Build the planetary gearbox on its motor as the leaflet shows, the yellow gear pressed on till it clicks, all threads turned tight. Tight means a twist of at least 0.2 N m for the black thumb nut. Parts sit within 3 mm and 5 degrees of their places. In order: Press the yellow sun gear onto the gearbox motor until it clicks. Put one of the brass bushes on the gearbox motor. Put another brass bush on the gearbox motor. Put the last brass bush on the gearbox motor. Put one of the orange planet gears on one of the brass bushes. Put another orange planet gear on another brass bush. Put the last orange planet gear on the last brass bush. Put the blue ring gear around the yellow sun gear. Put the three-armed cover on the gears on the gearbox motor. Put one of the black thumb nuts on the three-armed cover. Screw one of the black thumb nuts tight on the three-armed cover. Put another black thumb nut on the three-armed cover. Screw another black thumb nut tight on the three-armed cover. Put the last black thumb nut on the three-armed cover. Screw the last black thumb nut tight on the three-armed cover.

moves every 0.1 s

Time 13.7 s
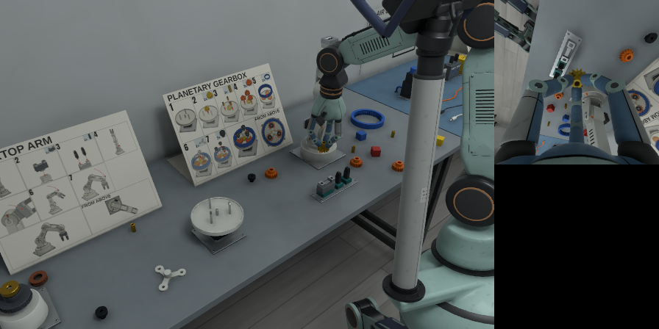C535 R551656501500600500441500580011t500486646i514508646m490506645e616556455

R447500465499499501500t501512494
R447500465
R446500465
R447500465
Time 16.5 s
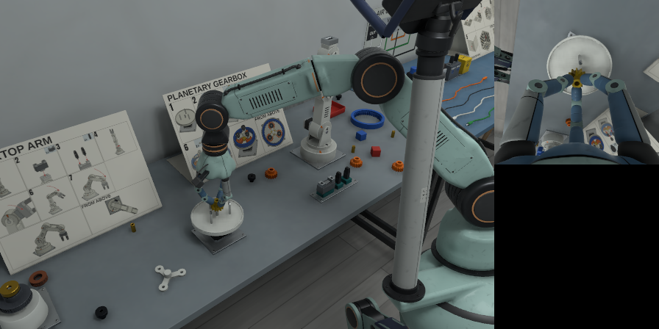C535 R479667452500600500440500580012t500486646i514507646m490506646e563581449

R499504503500502500500
R499505503500502500500
R499505503
R500505503500501500500
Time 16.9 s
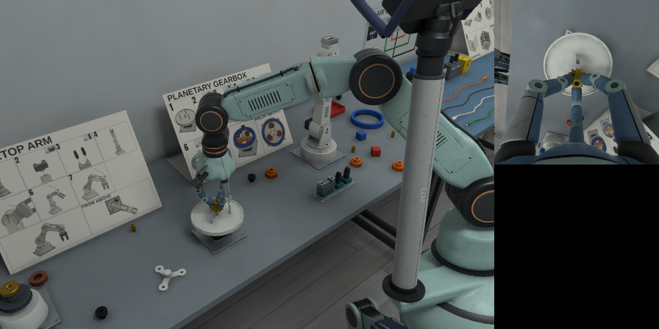C535 R478669453500600500442500581012t500486646i514507646m490506646e563582449

R500505502500501500500
R500505501
R499506500
R500506500
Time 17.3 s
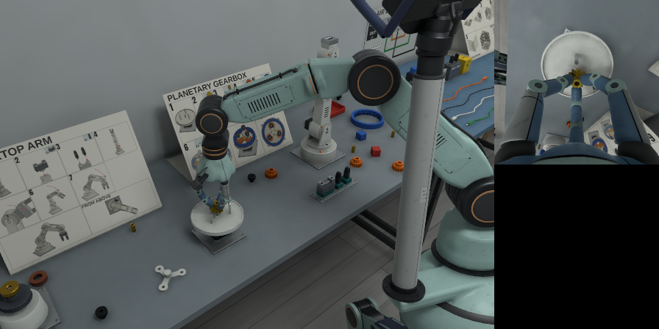C535 R478671454499600500443500582012t500486646i514507646m490506646e562583450

R500507500t501509495
R500506500t501509495
R500506500t501509495
R501505500t501509496
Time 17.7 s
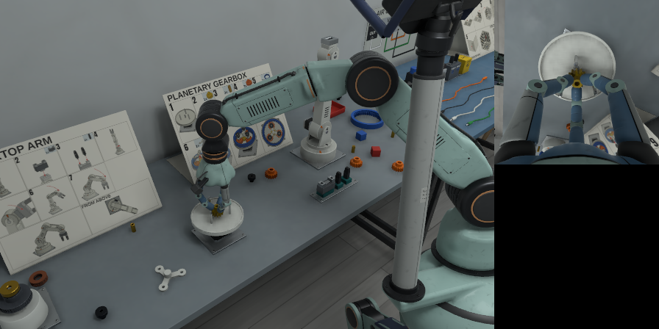C535 R478674454500600500443500582012t500486646i514507646m489506646e561584450

R501505500
R500506500t501510496i487491493m508495496
R500507500t501511495i487490492m510494494
R500509500t501512494i485490491m512493493
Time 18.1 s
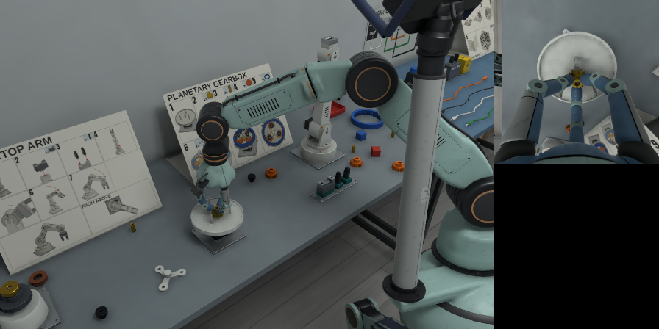C535 R478675454499600500443500582012t500486646i514507646m490506646e561584450

R500510500t501512494i485489491
Ri484491491m514491491
Rt500512494
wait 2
R500504500
R500500500
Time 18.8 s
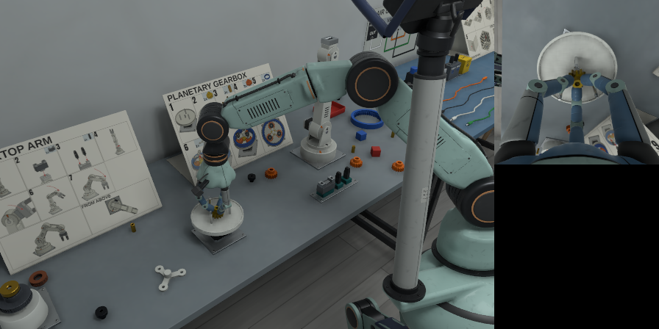C535 R478676454499600499443500582011t500487646i513508646m490506645e561584450

R500499500
hold
Rt500508496i489493494m509495495
hold
Rt500506497i491495496m507496496
R500498500t500502499i497498499m503498499
Rt500499500i501500500m499500500
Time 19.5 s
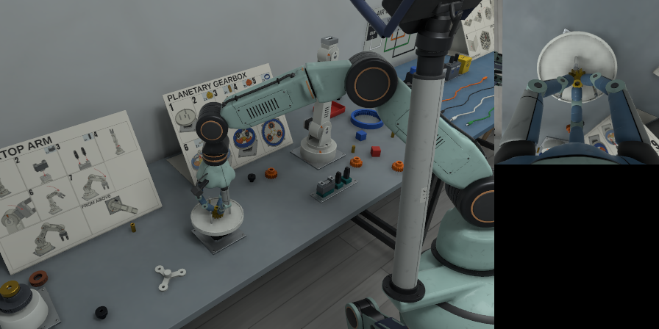C535 R478675454500600500443500582012t500486646i514508647m489506646e561584450

R500497500t500497500i502501500m497501500
R501494500i502501499
R501486500
R502477501t500499500m498501500
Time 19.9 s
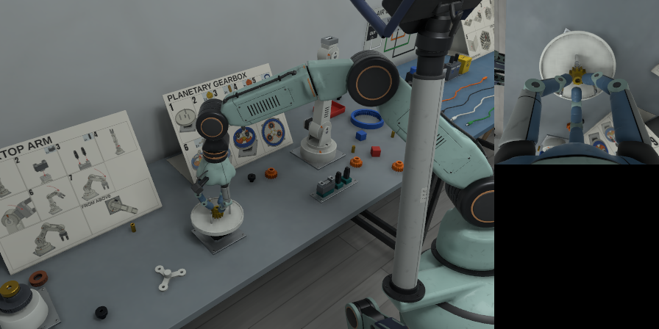C535 R478672454499600500443500582017t500483646i516509646m487507646e562583450

R512467510500499500500t500499500m498502500
R524462521500497500500i500500501m497502501
R534470531500496500500t500498501
R540481537500496499500
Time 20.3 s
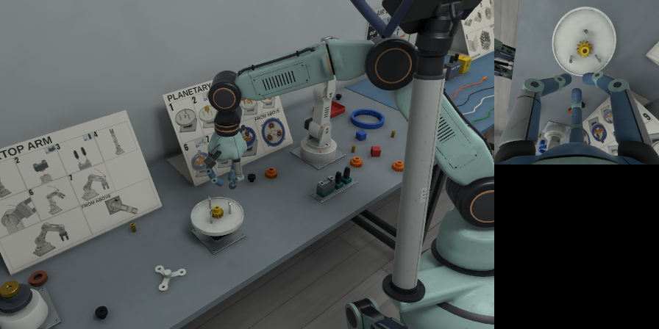C535 R487658462499600500440499580021t500482646i517510647m484509646e573574453

R543486539500497499500
R545487538500497499500
R548484536500496499500
R548480533501496499500
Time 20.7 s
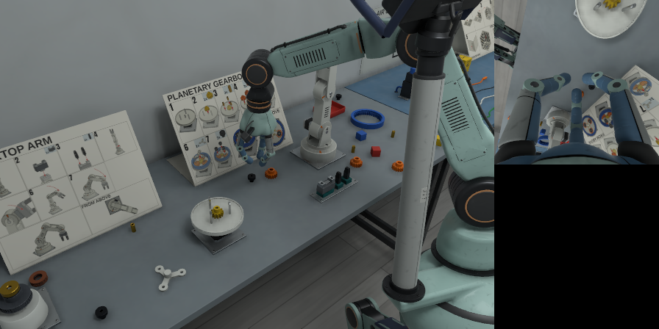C535 R507652479499600499435500576022t500481647i516509647m484509647e589565458

R548476530501496499500
R547474527500496499500
R548472525500496499500
R548472523501496500500
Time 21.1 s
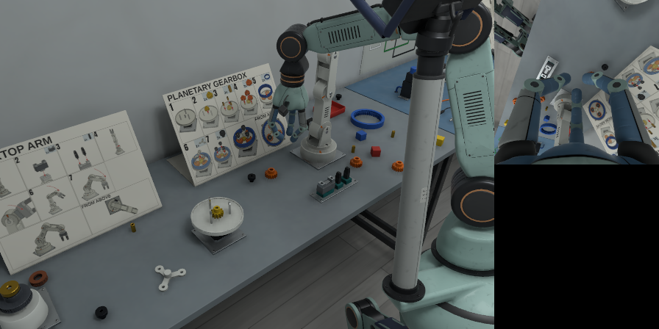C535 R528640491499600499431500572022t500481647i516509647m484509647e607558457

R549472522506496505500
R552474521511497510500
R555479521516497514500
R556486521520497515500
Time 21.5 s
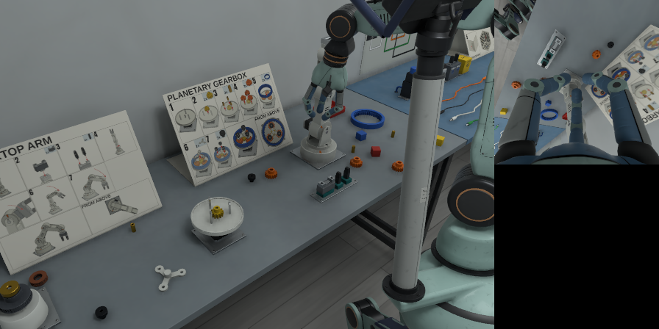C535 R550629501484598513429479567022t500481647i516509647m484509647e632553444

R555494522524498514500
R554499524526498511500
R553503526524499504500
R551505529521500499500
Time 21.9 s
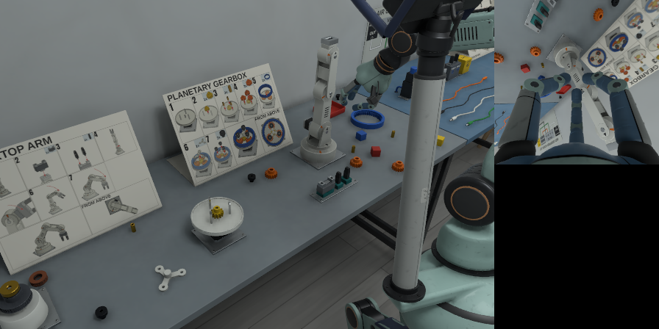C535 R573628512468583545433447551022t500481647i516509647m484509647e649555420

R549507533518501495500
R548509536516502492500
R545511539513502490500
R543513543510502489500
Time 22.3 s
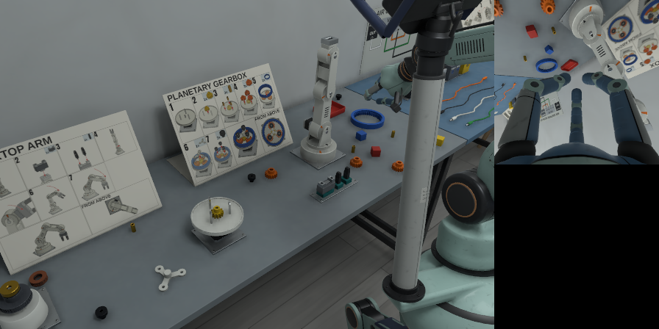C535 R594631527475573563428443538022t500481647i516509647m484509647e639554411

R540515546505502488500
R538517548501501488500
R535519549499501489500
R534521550496501490500
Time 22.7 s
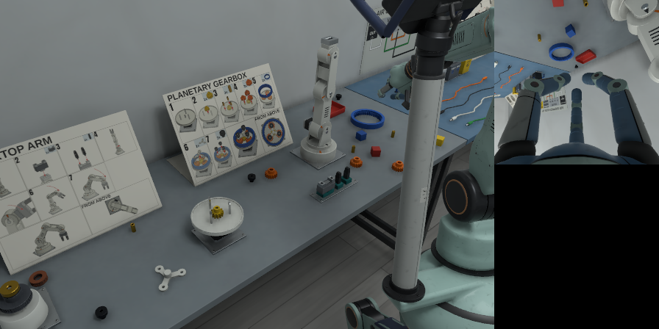C535 R610638547488574566419454537022t500481647i516509647m484509647e628552428

R532523550491500490500
R530527549485499491500
R528533547479498492500
R526538543475497494500
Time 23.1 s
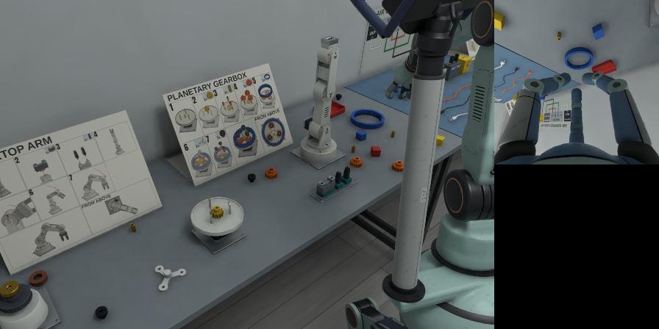C535 R624650567497588547414474543022t500481647i516509647m484509647e624556459

R523544537473497496500
R520549530473497497500
R515548521477497498500
R509542513483497499500
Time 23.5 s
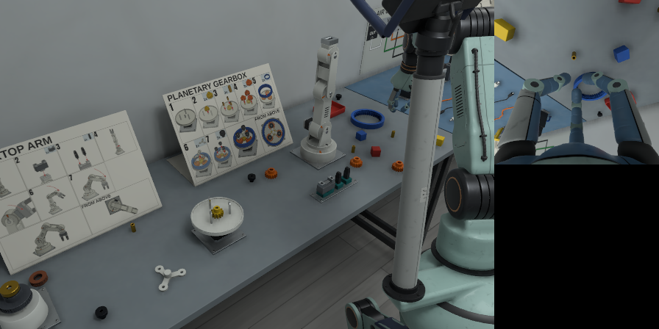C535 R633670579500600510411495545022t500481647i516509647m484509647e627574492

R504535507490498500500
R501528503496499500500
R500520501
R500513500
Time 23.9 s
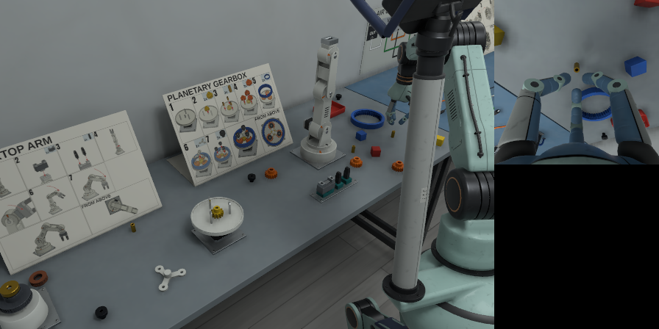C535 R634683581500600500410500543022t500481647i516509647m484509647e628584501

R500509500500500500500
R500506500
R500503500
R500502500
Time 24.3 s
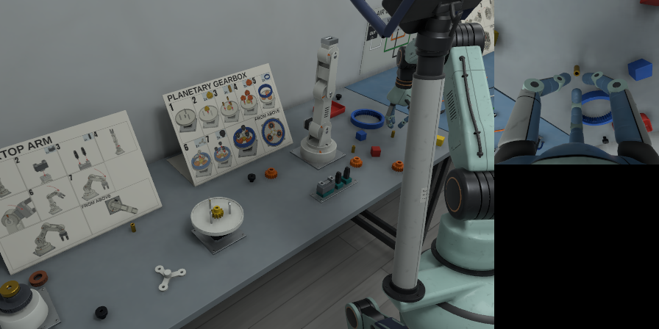C535 R634686581500600500410500543022t500481647i516509647m484509647e628585502

hold
hold
hold
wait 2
R500510498
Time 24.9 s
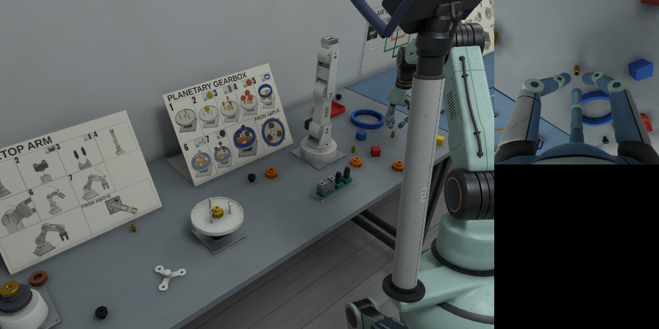C535 R634687581500600500410500543022t500481647i516509647m484509647e628585502

R500519496
R500519496
R500514498
R500508500
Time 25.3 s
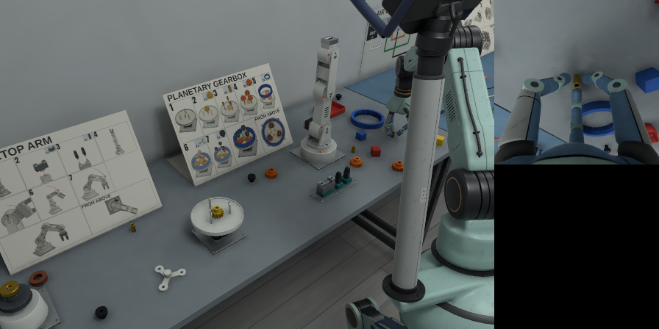C535 R634694579500600500410500543022t500481647i516509647m484509647e628587504

hold
R500501500
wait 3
Rt500506500i495497500m504497500
hold
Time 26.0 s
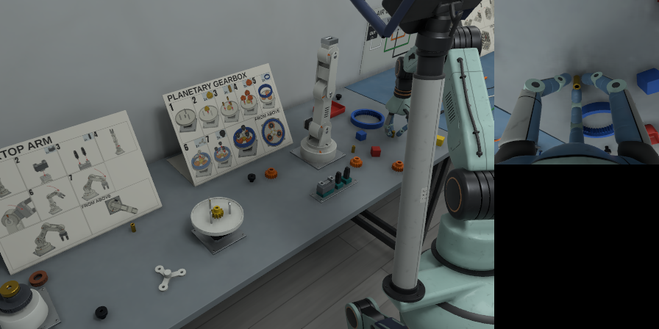C535 R634694579500600500410500543017t500484647i514508647m485508647e628587504

Rt500506500i495497500m505497500
Rt500506500i495497500m505497500
Rt500506500i495497500m505498500
Rt500502499i498499499m502499499
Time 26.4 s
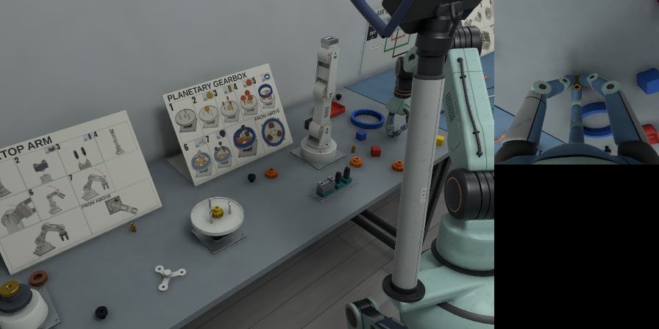C535 R634694579500600500410500543009t500489648i511506648m489506648e628587504

Rt500504497i494496496m506497496
Rt500507495i489494493m510494493
Rt500509495i488493492m512493493
Rm511494494
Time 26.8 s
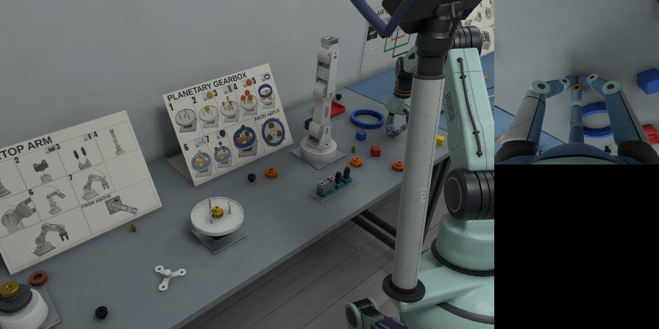C535 R634694579500600500410500543007t500489646i510506646m490505646e628587504

hold
Ri490493494
hold
hold
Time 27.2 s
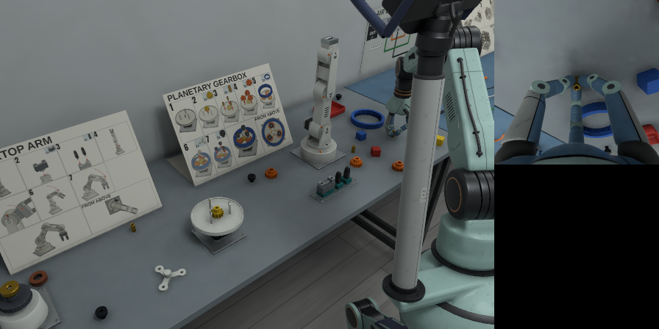C535 R634694579500600500410500543007t500489646i510506646m489505646e628587504

R500488500
R500474500501500500500
R499457498504499500500
R497446495509497500500
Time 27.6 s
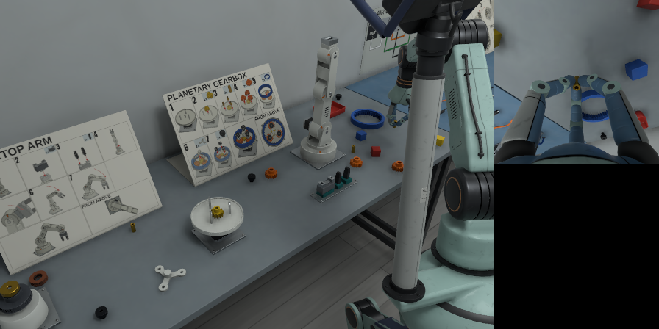C535 R633681579500600504409498542007t500489646i510506646m489505646e628582500

R492440489517496499500
R487442482524496499500
R483448474527496500500
R479452468528496501500
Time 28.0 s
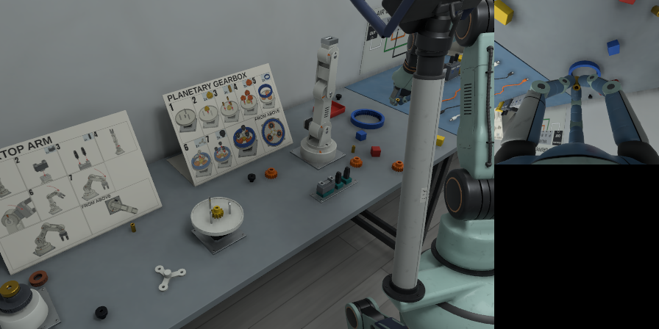C535 R627656572499592540407485533007t500489646i510506646m489505646e625562473

R475458462526496502500
R473465457522495503500
R472471454516495503500
R470475452509495503500
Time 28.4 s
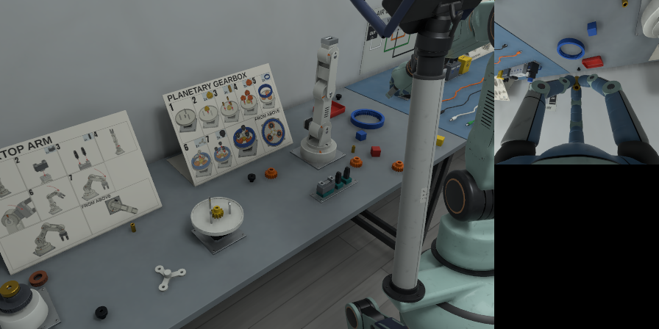C535 R615641553492576565406473520007t500489646i510506646m489505646e625552439

R468479453504494504500
R467482453502494505500
R466484454500493506500
R462485454498493507500
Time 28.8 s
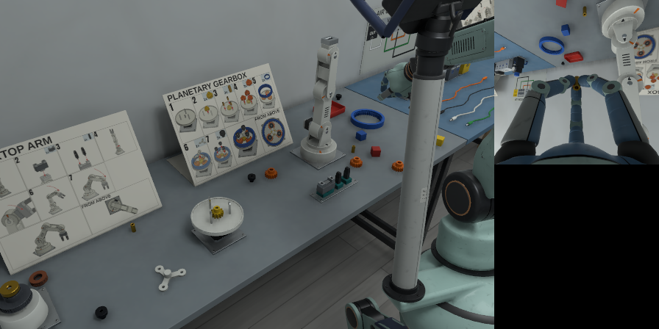C535 R600633533481572567407465510007t500489646i510506646m489505646e633553416

R458487456493492506500
R455488460488492504500
R451490464487492503500
R448493467487492503500
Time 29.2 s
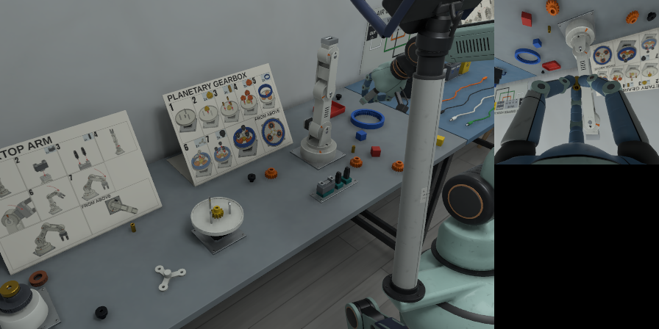C535 R580628516470579553408461506007t500489646i510506646m489505646e648556412

R447495471482493499500
R445496474477493493500
R442500477475494487500m512495494
R440504477475494484500
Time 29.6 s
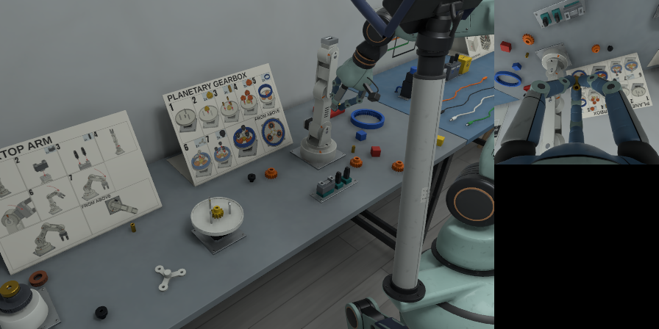C535 R557627503478595523403476508007t500489646i510506646m490505646e643553434

R442512478478495482500
R443520479482495482500
R447526480488495488500
R448530478494495493500
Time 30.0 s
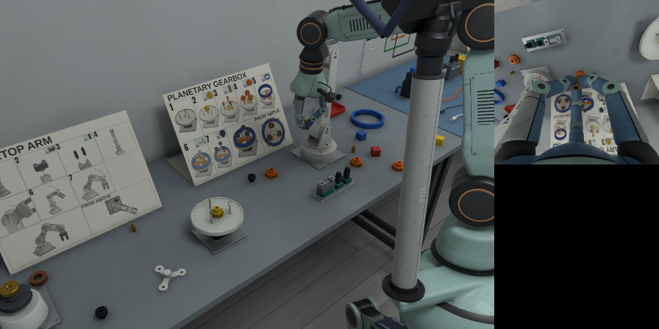C535 R534636493499600501400499504007t500489646i510506646m490506646e615556454

R451532476497495498500
R452532477499496500500
R451530476500496501500
R450526475500496501500
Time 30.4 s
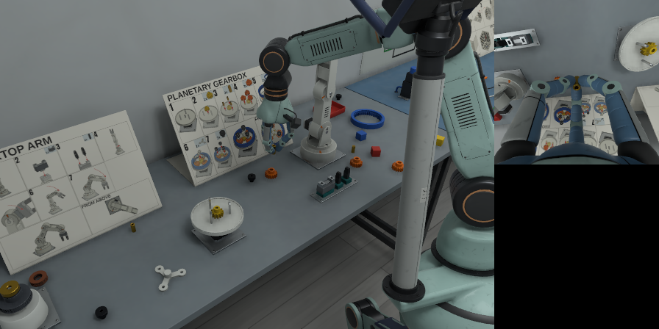C535 R513649483500600500400500497007t500489646i510506646m490506646e596562458

R448521472500496501500
R448516471500496500500
R447512470500495500500
R447509470499495501500
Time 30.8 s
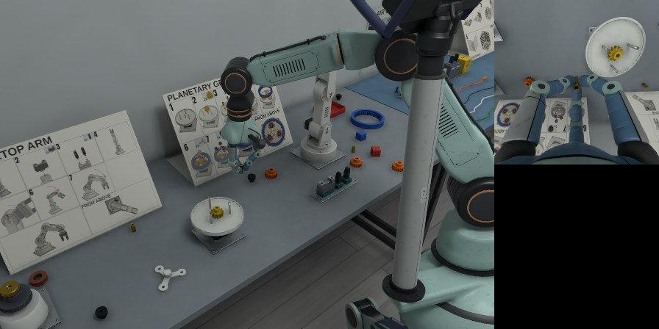C535 R490656470501600500400501491007t500489646i510506646m490506646e577572456

R452507472499496501500
R459507477500497501500
R469510484500498501500
R478513490500498501500
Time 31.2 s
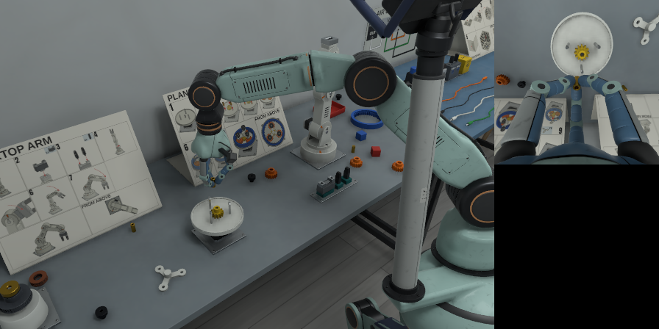C535 R474660461501600499401501486007t500489646i510506646m490506646e561584451

R489513495
R497512499
R500509500
R500506500i491493495
